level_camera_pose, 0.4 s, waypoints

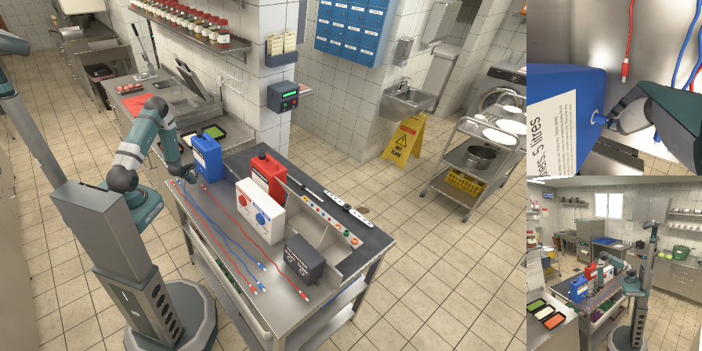R -398 1074 1322, 8 27 96, 19 94 -28, 0, tips 12 38 125, 16 55 126, 6 44 69. Base. Camera 1138, 0 64 77, 100 -1 0
R401769581508527596519594472000t500500500i500500500m500500500 B500500500

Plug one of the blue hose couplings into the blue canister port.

R400769580509525596520594473000t504509498i502491497m500500501
